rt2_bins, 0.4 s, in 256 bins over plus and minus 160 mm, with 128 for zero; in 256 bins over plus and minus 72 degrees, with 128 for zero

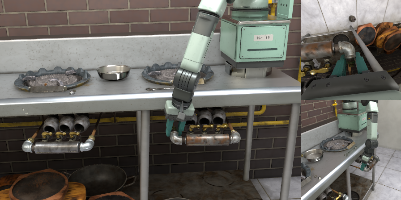R 368 300 734, 16 -25 -96, 99 8 15, 31. Camera 513 1416 1256, -5 -94 -33, -100 6 -2

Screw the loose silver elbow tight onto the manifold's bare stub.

0 131 139 135 118 128 175 129
